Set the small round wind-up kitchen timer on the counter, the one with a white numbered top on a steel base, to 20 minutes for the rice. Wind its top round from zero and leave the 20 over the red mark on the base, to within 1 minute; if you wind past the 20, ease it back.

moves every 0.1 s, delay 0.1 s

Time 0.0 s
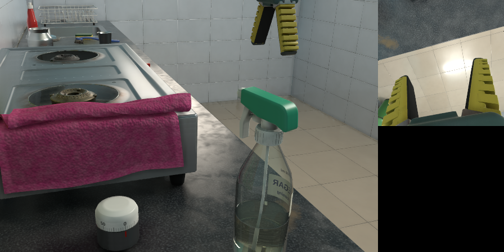C520 R539533448500600500469500595092e578498507

hold
B500502497
B500508491
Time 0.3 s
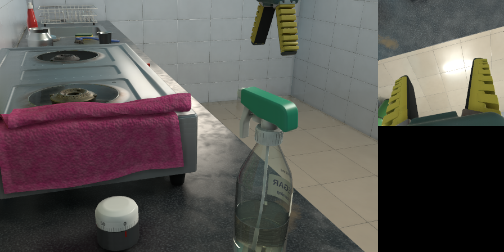C520 R539533448500600500469500595092e578498507

B500517482
B500527472
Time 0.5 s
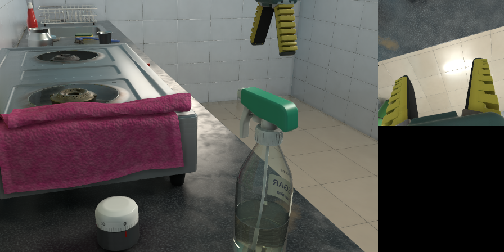C520 R538533446500600500471500596092e578498504

B499536463
B498543455
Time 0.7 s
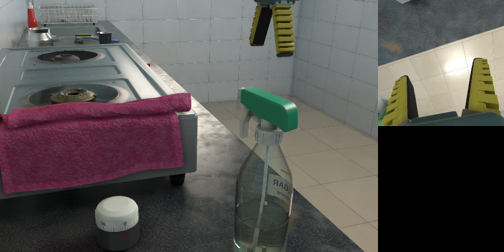C520 R536533442500600500476500597092e579498498

B496550448
B494556442
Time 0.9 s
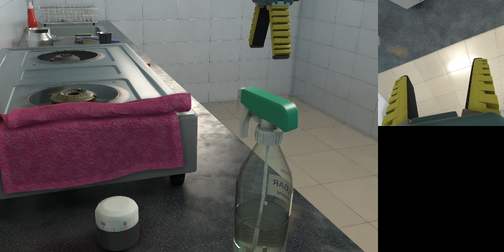C520 R534533436500600500484500599092e581498489

B491561437
B487565433
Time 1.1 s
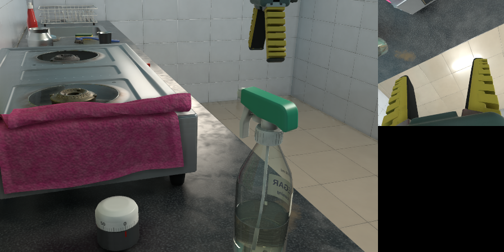C520 R531533429500600500493500600092e584498477

B483567431
B479567430
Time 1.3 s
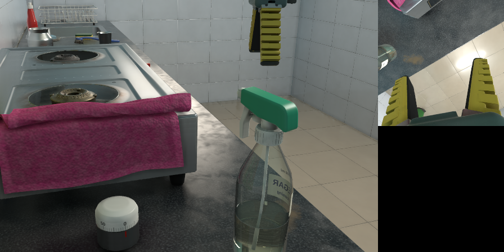C520 R530533422500600500503500600092e587498465

B476566430
B473563431
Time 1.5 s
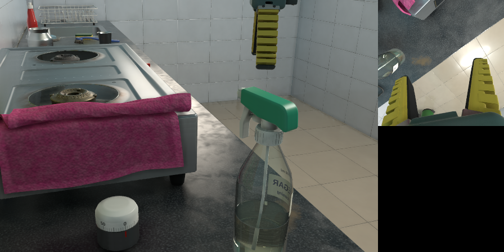C520 R529533415500600500514500599092e590498452

B471559433
B471554437
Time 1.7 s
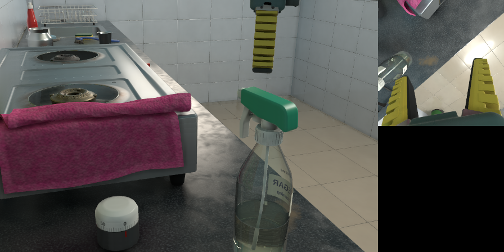C520 R529533409500600500524500597092e593498440

B471548443
B472540449
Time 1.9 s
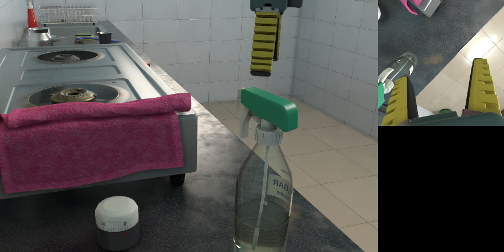C520 R529533405500600500532500595092e596498429

B474533456
B479526464
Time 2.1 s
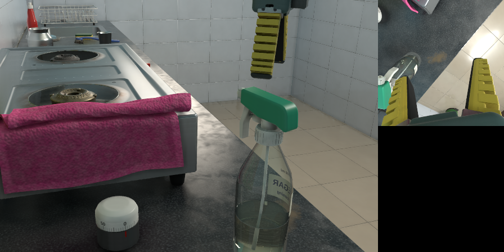C520 R530533402500600500539500592092e598498422

B484520472
B489513481
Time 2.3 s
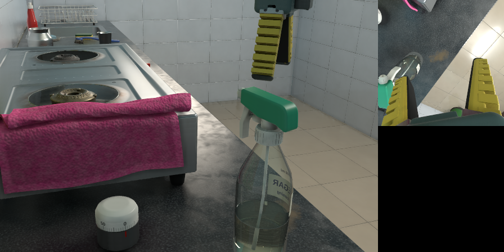C520 R530533400500600500543500590092e599498417

B494506491
hold
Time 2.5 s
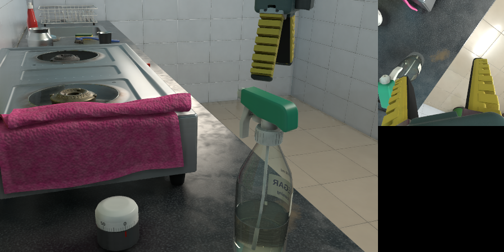C520 R530533399500600500544500590092e600498415

hold
hold
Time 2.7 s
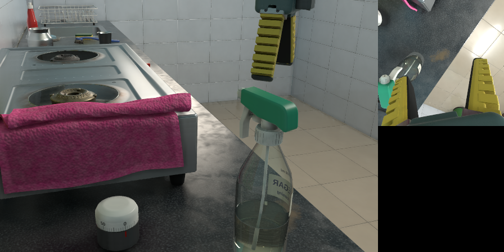C520 R530533400500600500544500590092e600498415

hold
R488495501500493502492
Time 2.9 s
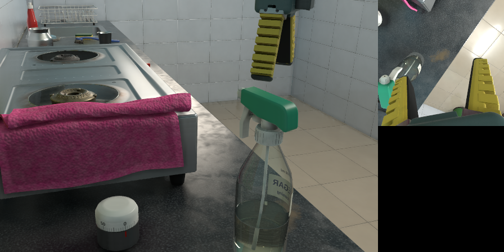C520 R530533400500600500544500590092e600498415

R475489501500485503500
R462485498499478505500
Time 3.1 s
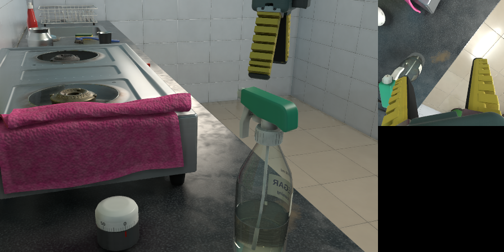C520 R525531400498600500535501594085e596497414

R456485495498474506500
R452488489498472506500
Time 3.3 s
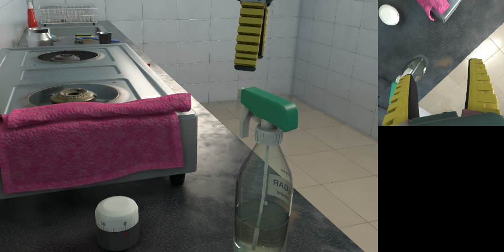C520 R516528399494600498516503599084e589494412

R451492483497471506500
R453498477496471506500
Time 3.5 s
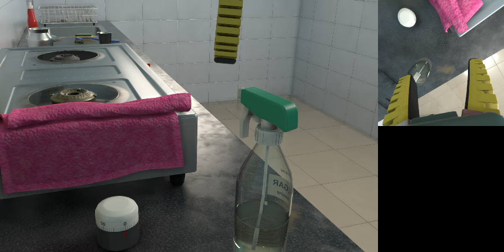C520 R506526395492599494495505600084e581491409

R456501474496471506500
R457504471495471506500
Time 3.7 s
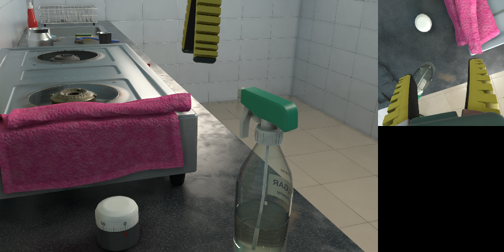C520 R496526390490599489474508596084e574488407

R457504470494472506500
R458505472494473505500
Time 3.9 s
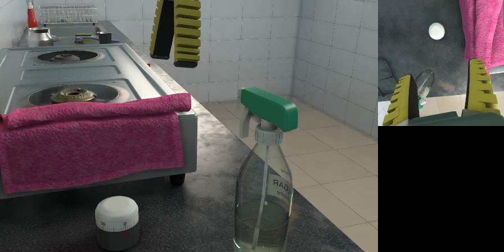C520 R487527384489598483454510588084e566484404

R460504472495474504500
R466503476495477503500
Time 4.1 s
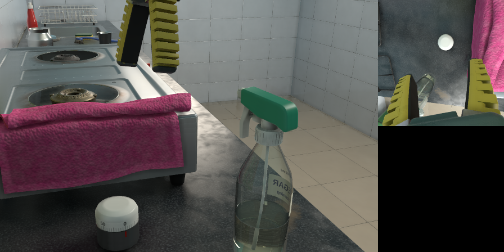C520 R479528378491597478437512577084e558477402

R474502482496483502500
R486502490497490502500
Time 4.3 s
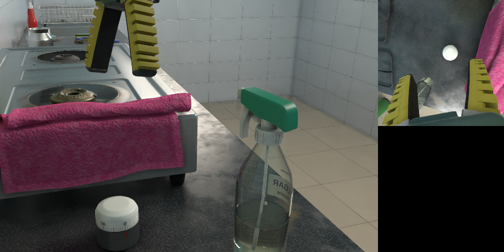C520 R473528374494596474427514567084e551470400

Re495501498
hold
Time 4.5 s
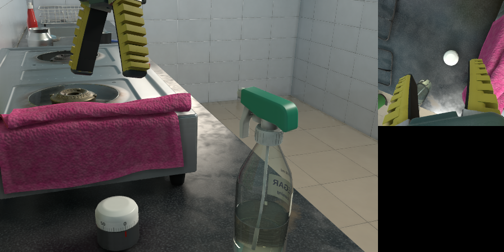C520 R472528373494596472425514564084e550469399

hold
hold
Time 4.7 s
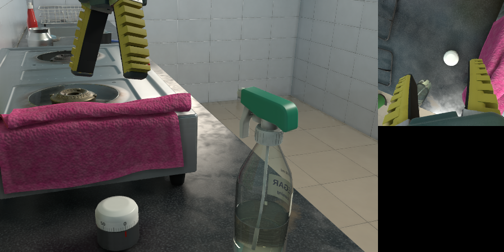C520 R472529373494596472425514565084e550470400

R500503500e500506500
R499509500
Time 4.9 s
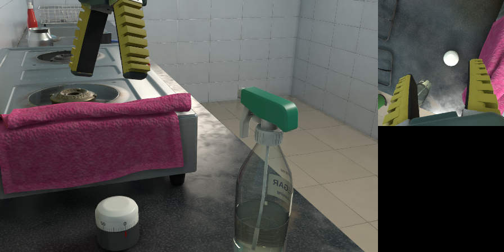C520 R472529373493596472425513565084e550471400

R500516500e499516500
R499521500e500522500
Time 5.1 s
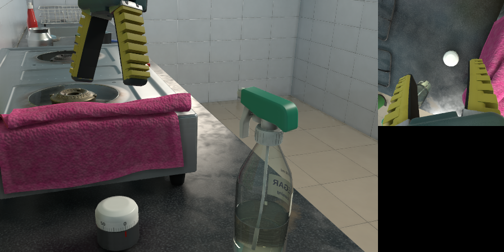C520 R471532373493596472425513565084e550473399

R501529500e500527500
R500525500e500524500
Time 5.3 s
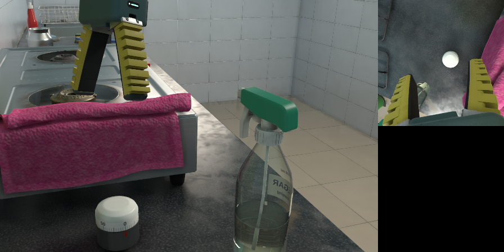C520 R472538373493596472425514565084e550479400

R500521500e500522500
R500520500e500521500
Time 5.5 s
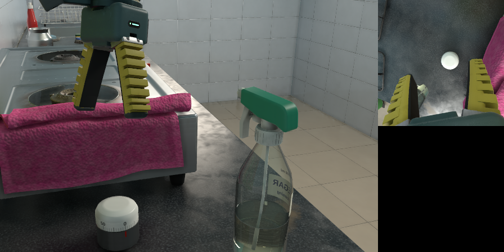C520 R472543373493596472425514565084e550484400

R500522500e500521500
R500520500e500520500
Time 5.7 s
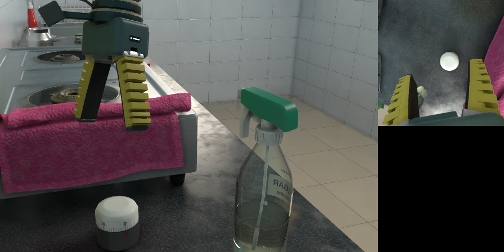C520 R472548373493596472425514565084e550489400

R500518500e500519500
R500519500e500519500
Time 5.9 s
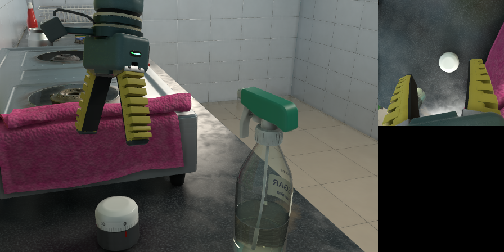C520 R472552373493596472425514565084e550493400

R500518500e500518500
R500517500e500518500
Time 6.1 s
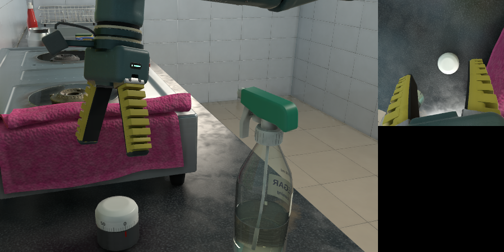C520 R472556373493596472425514565084e550497400

R500517500e500518500
R500515500e500517500
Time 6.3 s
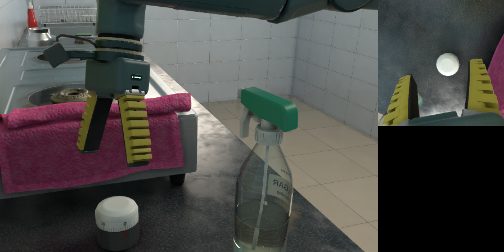C520 R472559373493596472425514565084e550501400

R500509500e500513500
hold
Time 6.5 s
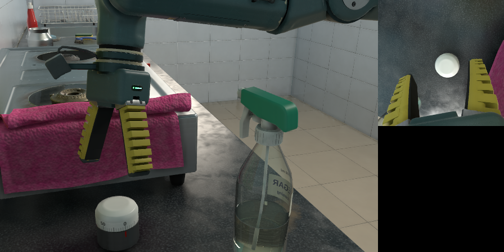C520 R472562373493596472425514565084e550504400

hold
hold
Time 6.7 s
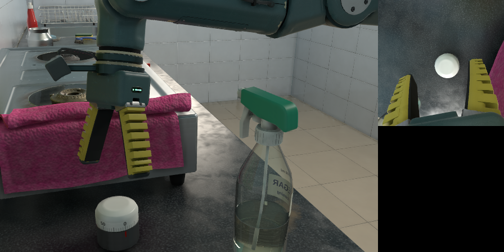C520 R472561373493596472425513565084e550504400

hold
hold
R501516500501500500500
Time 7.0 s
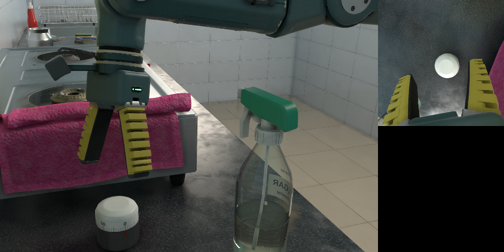C520 R472562373493596472425514565084e550504400

R501531500502500499500
R502539499
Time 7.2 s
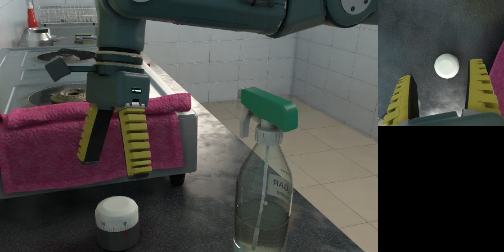C520 R472566373494596473425513565084e550505399

R500534499
R501526500
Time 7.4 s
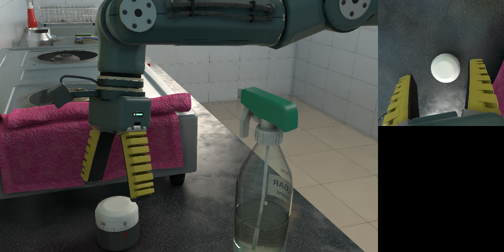C520 R472574372495596474425513565084e549507398

R500515500e502511500
R499506500500500501500
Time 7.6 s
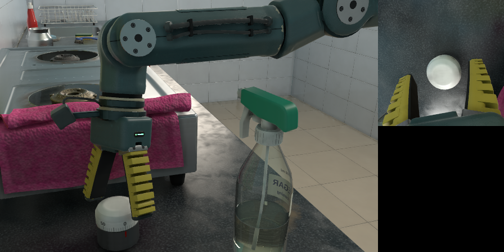C520 R473579373494596474425513565084e549509398

hold
hold
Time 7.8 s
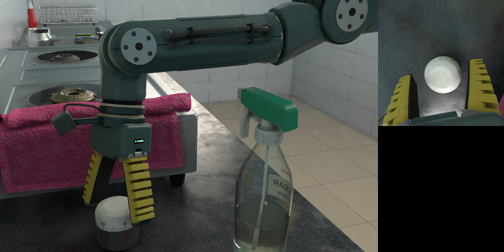C520 R472580373494596474425513565084e549510399

R499500500500500500464
hold
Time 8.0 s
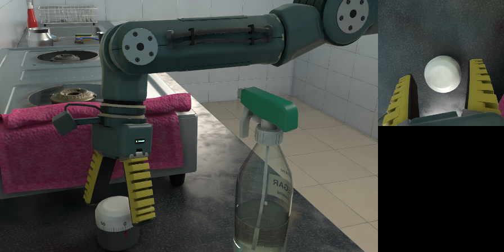C520 R472580373494596474425513565084e549510399

hold
hold
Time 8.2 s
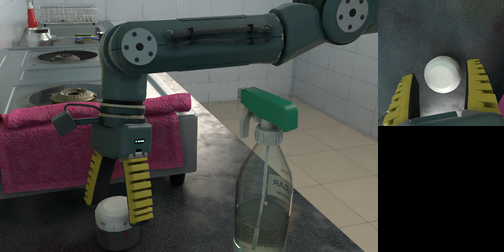C520 R472580373494596474425513565068e549510399

hold
hold
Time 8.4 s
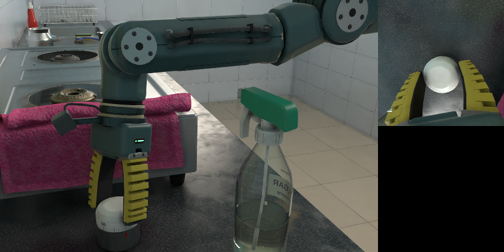C520 R472579373494596474425513565057e549510399

hold
hold
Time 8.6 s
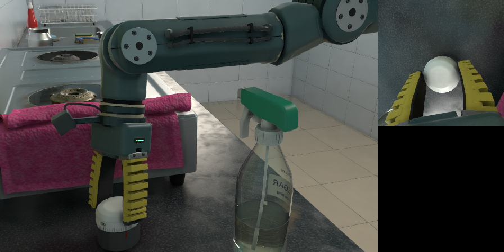C520 R472579373494596474425513565057e549510399

R502507500
R503512501501502500490
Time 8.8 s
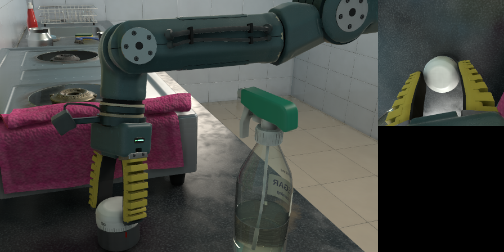C520 R472579373494596474425513565057e549510399

R504513501502510498500
R504513501504520495500
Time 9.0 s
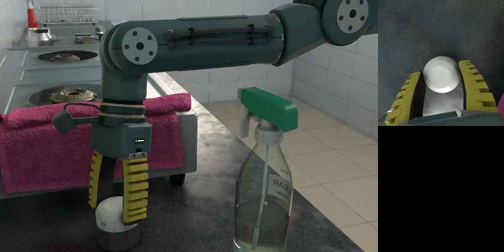C520 R472580373493596474427513567057e550510398

R504513501504530494500
R504513501504537493500
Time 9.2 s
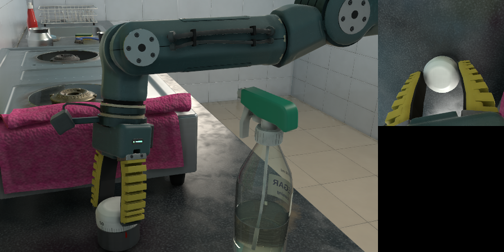C520 R472580373493597478440513579057e550510397

R504513501503541493500
R504513501502541494500
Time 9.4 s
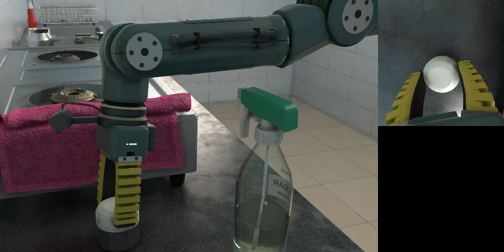C520 R472580373491598483465513593057e550509396

R504513501501541495500
R504512501500542495500
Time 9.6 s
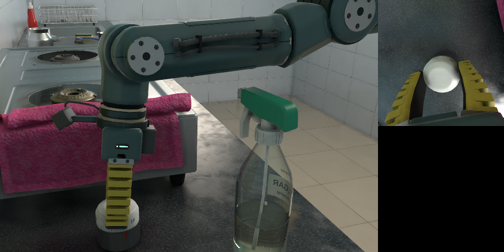C520 R472580373490599486494513599057e550509395

R504512501499542495500
R504512501499541496500
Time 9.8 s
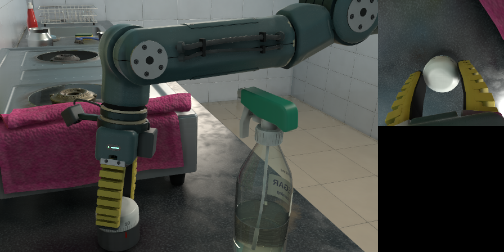C520 R472580373489599489525513596057e551509394

R504512500499541496500
R504512500498541497500
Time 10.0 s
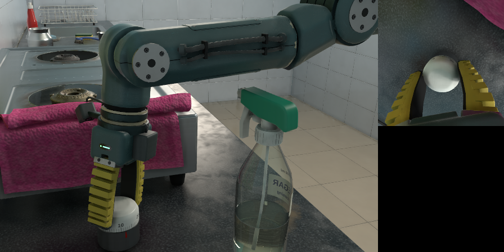C520 R472580373489599492552513585057e551509393

R504512500497541497500
R503512500497540498500
